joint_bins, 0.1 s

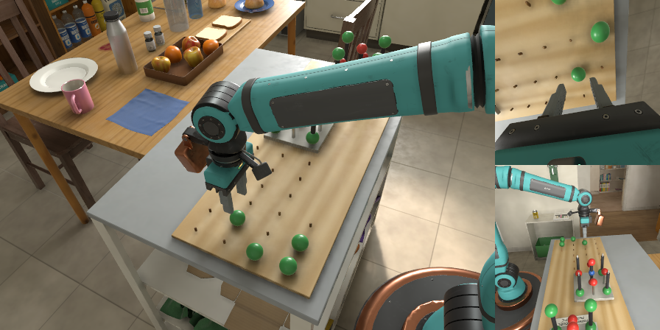R joints -8 -4 113 0 71 9, 596 78 91, 0 0 -100, 0 100 0, 46. Camera 288 502 689, 39 -61 -69, -88 -47 -7

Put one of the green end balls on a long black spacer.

128 129 129 128 126 128 107
